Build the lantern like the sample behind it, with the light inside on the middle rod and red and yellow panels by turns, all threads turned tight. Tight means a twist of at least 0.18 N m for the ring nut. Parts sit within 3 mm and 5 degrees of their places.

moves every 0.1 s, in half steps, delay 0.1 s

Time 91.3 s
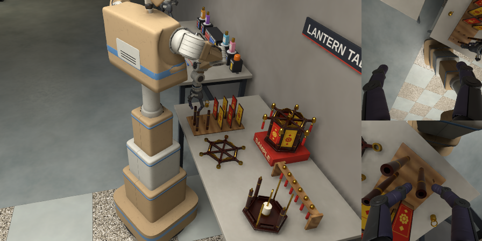C538 R529772628500600500423500563036t500474646i500526647e549664594 L481664701500600500567500425126t500575646i500426647e428589707

hold
R499496494
R498496492500500502500t500506500i500494500
hold
R499498496t500506500
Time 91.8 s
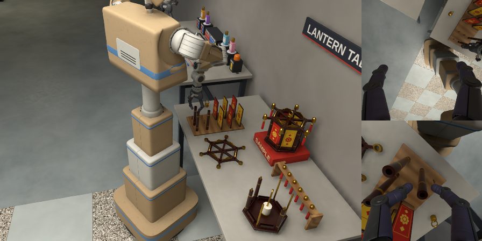C538 R529771628499600500423499563031t500476646i500524647e550664593 L481664701500600500567500425126t500575646i500426647e428589707

Rt500506500i500494500
Rt500506500i500494500
Rt500506500i500494500
Rt500506500i500494500
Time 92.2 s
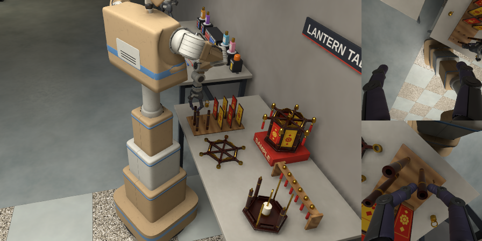C538 R529772628499600500423499563017t500484646i500517647e550664593 L481664701500600500567500425126t500575646i500426647e428589707

Rt500502499i500497499
Rt500505497i500491496
Rt500509496i500485494
R499494496t500511495i500483493
